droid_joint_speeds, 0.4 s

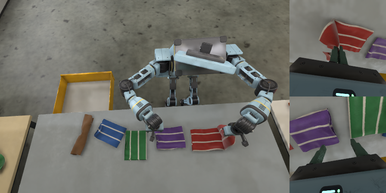R joints 135 55 -90 93 97 -98 40, 549 -338 912, 0 1 -100, -1 -100 -1, 79. L joints 142 20 -97 70 108 -93 50, 609 116 958, 0 -5 -100, 1 -100 5, 4. Torso joints 297. Base. Camera 828 -361 2000, -45 -3 -89, 4 100 -5

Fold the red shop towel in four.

[0.00, 0.00, 0.00, 0.00, 0.00, 0.00, 0.00, 0.28, -0.16, -0.17, 0.01, -0.04, -0.07, 0.16, 0.11, 0.94, 0.000, 0.000, 0.000, 0.000]
